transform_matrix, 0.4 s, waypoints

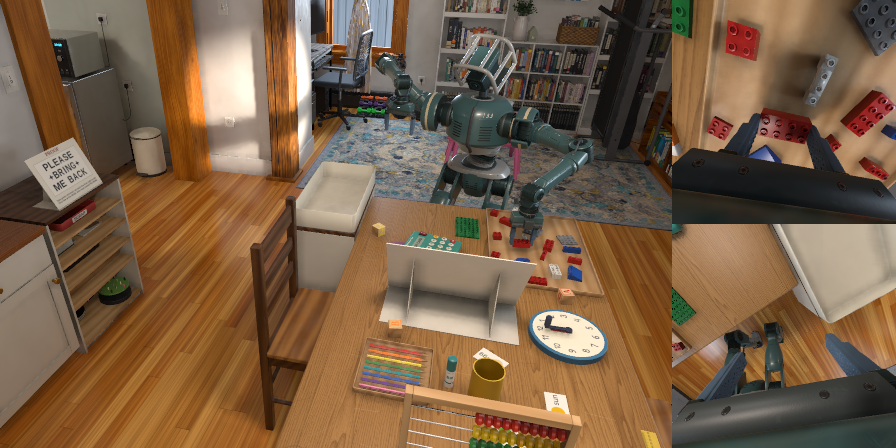R 320 -266 1054, 0 0 -100, 0 -100 0, 110. L 516 367 787, 0 0 -100, -44 90 0, 62. Base. Camera 2262 609 1768, -74 -46 -49, -53 85 1
right matrix: 1.000 0.000 0.000 0.320 0.000 -1.000 0.000 -0.266 0.000 0.000 -1.000 1.054; gripper: 0.110
left matrix: -0.896 -0.443 -0.005 0.516 -0.443 0.896 0.000 0.367 0.004 0.002 -1.000 0.787; gripper: 0.062
base: 0.000 0.000 0.000

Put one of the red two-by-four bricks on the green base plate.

right matrix: 1.000 0.000 0.000 0.321 0.000 -1.000 0.000 -0.266 0.000 0.000 -1.000 1.054
left matrix: -0.763 -0.646 -0.005 0.498 -0.646 0.763 0.005 0.321 0.001 0.007 -1.000 0.817; gripper: 0.053
